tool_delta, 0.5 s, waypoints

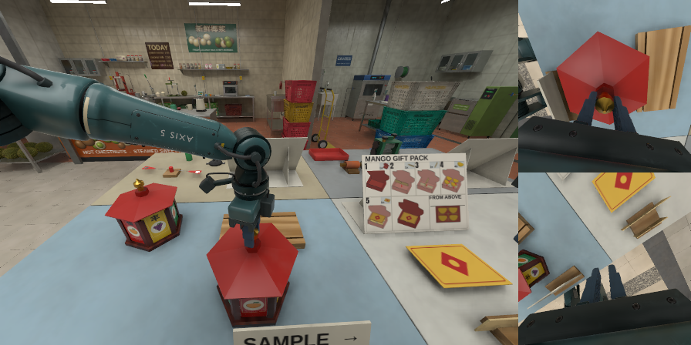R 410 210 171, 0 100 0, 94 0 -34, 16. L -16 314 275, 0 100 0, 30 0 95, 29. Base. Camera 527, 0 48 88, 100 0 0

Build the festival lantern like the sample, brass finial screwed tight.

R500500500 L500500504501500622471 B500500500
